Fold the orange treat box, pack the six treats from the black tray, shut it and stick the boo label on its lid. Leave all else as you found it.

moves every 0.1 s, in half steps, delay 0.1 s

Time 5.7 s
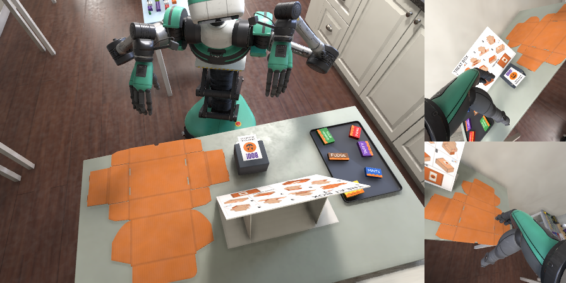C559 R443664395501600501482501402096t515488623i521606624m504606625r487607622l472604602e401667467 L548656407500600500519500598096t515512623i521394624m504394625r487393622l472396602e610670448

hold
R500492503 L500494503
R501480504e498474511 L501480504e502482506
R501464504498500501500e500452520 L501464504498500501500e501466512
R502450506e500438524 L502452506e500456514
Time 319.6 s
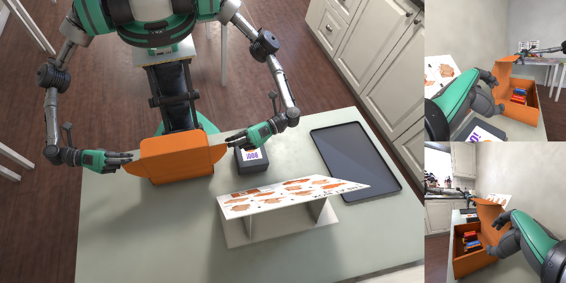C559 R413690352569564533570450449047t515516624i524578626m507577625r490540566l479539559e343662425 L515687366424564512552549570046t515484624i524423625m506422625r490460566l479461559e550660456

R446502472 L524502478500496500500
R462500464500496500500 L518502480500494500500
R482502454500494500500 L509500489
R497500458
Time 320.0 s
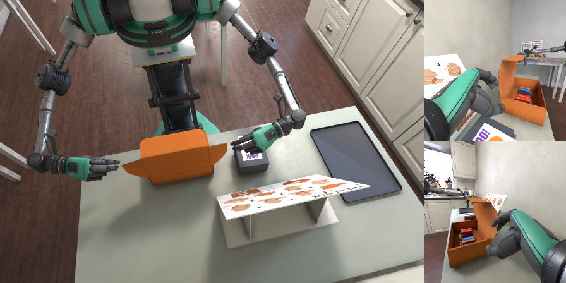C559 R404690344569563535571450450047t515516624i524578626m507577625r490540566l479539559e349660417 L519687362423564509550549571046t515484624i524423625m506423625r490460566l479461559e548659452

R502500479501498502500 L500500500
hold
hold
hold
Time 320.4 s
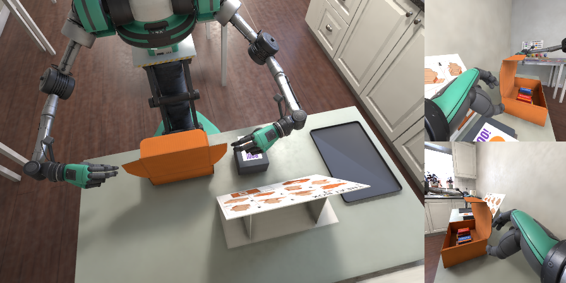C559 R404690341569563536571451451047t515516624i524578626m507577625r490540566l479539559e353659414 L519688362423564509550549571046t515484624i524423625m506423625r490460566l479461559e548659452

hold
hold
R503500498
hold
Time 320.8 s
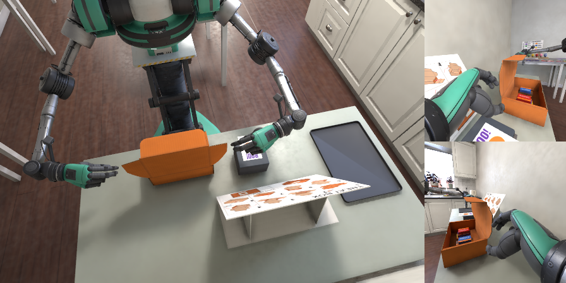C559 R405690341569564536572451451047t515516624i524578626m507577625r490540566l479539559e353659414 L519688362423564509550549571046t515484624i524423625m506423625r490460566l479461559e548659452

hold
hold
R509498506 L489500505
R519498509 L477500509
R521498509 L475500506
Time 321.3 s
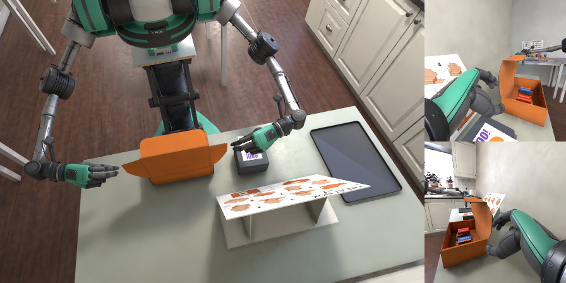C559 R405690341568564536572451451047t515516624i524578626m507577625r490540566l479539559e353659414 L518688362424564509550549571046t515484624i524423625m506423625r490460566l479461559e549659453

R520496508 L478498501
R513498508 L484498502
R506500508 L491500504
R502500513 L493500507
